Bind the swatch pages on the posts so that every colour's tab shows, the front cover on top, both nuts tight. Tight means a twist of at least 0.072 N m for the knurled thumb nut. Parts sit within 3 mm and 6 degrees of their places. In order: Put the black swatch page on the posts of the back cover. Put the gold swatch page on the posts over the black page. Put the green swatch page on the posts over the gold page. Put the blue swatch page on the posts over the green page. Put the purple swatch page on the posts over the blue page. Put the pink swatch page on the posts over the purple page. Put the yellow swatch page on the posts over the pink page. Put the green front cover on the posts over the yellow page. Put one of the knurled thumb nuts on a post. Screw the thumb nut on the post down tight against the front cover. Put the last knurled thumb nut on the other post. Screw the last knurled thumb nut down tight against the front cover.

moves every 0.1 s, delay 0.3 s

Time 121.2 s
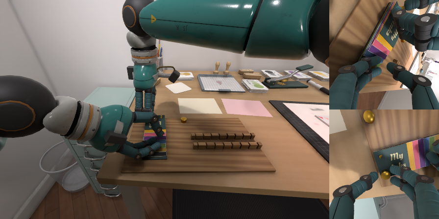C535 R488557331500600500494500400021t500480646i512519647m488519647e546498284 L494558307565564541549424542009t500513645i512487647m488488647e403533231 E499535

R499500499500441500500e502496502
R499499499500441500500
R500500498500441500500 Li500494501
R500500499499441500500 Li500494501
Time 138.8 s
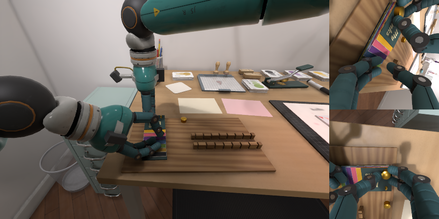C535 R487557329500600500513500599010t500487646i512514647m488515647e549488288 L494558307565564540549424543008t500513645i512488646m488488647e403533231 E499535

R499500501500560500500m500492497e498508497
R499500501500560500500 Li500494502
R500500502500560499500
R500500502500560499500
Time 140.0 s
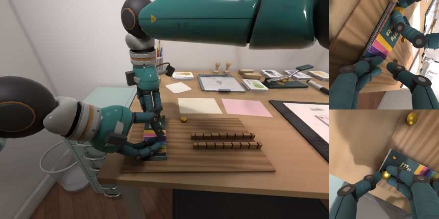C535 R487558330500600500543500410007t500488645i512512646m488512646e547495285 L494558306565564540549424543008t500513645i512488647m488488647e403533231 E499535

R501500499500560500500e497511494
R501499499500560500500
R501499499500560500500
R501499499500560500500t500509496i500495498m500493497
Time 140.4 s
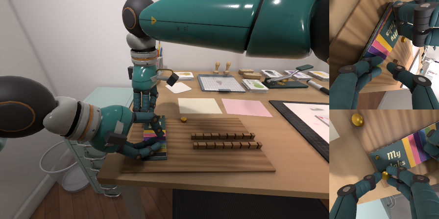C535 R488558330500600500456500410007t500487645i512512646m488512646e547498284 L494558306565564540549424543008t500513645i512488647m488488647e403533231 E499535

R500500499500560500500t500504498i500497499m500497499
R499500499500559500500t500499500i500501500m500501500e492511492 Li500494501
R500500499500542499500t500498500i500502500m500502500
R500500499500518499500t500497500i500503500m500503500
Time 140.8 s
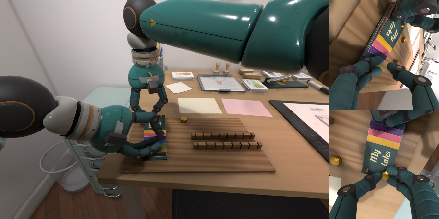C535 R488558330500600500403500478007t500488645i512512646m488512646e545503281 L494558306565564540549424543008t500513645i512488647m488488647e403533231 E499535

Rt500496500i500504500m500503500
Ri500504500m500503500
R500500500500500500500
Rm500502500
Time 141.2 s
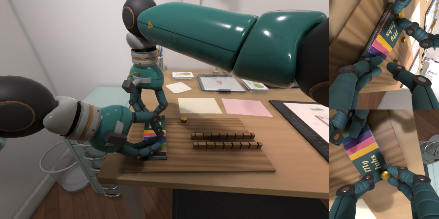C535 R488557329500600500407500537013t500484645i512515647m488515647e543505279 L494558307565564540549424543008t500513645i512488647m488488647e403533231 E499535

R501500501500484500500t500499500
R501500502500461500500t500499500
R500499502500448500500
R499500501500445500500t500499500
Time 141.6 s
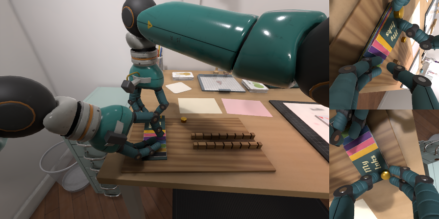C535 R488557329500600500407500537019t500482645i512518647m488517647e543506279 L494558307565564540549424543008t500513645i512488646m488488647e403533231 E499535

R500500501500445500500 Li500494502
R499500502499444500500
R499500502499444500500
R499500501500445500500e502494503
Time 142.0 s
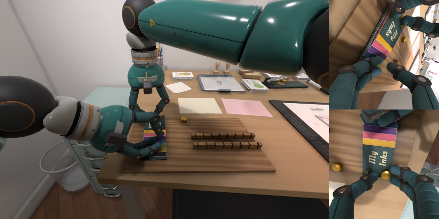C535 R488557330500600500404501471020t500481645i512518647m488518647e545502282 L494558307565564540549424543008t500513645i512488646m488488647e403533231 E499535

R499500500500445500500
R498500500500445500500
R499500500499445500500
R499500500499445500500
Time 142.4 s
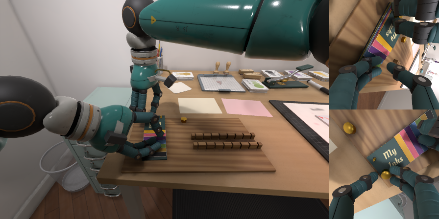C535 R488557330500600500457500410021t500480645i512518647m488518647e547498284 L494558307565564540549424543008t500513645i512488647m488488647e403533231 E499535

R498500500500445500500
R499501499500444500500t500502500i500498500m500498500
R499500499500445500500t500505500i500495500m500495500e501497502
R500501499499445500500i500495500m500495500
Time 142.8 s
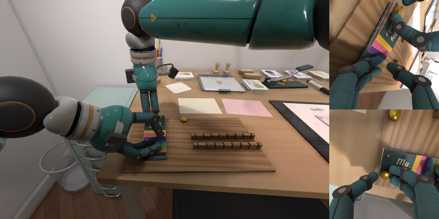C535 R487557330500600500537500407021t500480645i512518647m488518647e547495286 L494558307565564540549424543008t500513645i512488647m488488647e403533231 E499535

R499502498499445500500t500505500i500495500m500495500
R500500500500446500500t500505500i500495500m500495500
R500500500500477500500t500501500i500499500m500495500
R500500501500521501500t500502499i500497499m500499499
